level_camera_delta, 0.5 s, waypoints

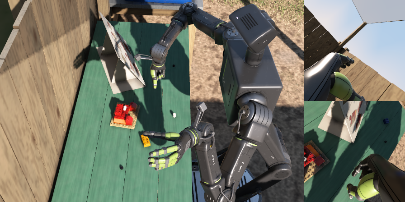R 36 1343 1316, 3 89 -46, -7 46 89, 10, tips 16 29 124, 16 65 124, 6 43 73, -10 40 65, -21 39 59. L 8 890 630, -98 -16 -11, -16 35 92, 96, tips 15 12 123, 21 -106 124, 4 -106 125, -13 -107 122, -28 -104 102. Base. Camera 1512, 1 74 67, 100 -2 0

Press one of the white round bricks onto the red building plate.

R412518529509517529505t499496501i499502501m500500501r500500501l500500501 L500500501 B500500500
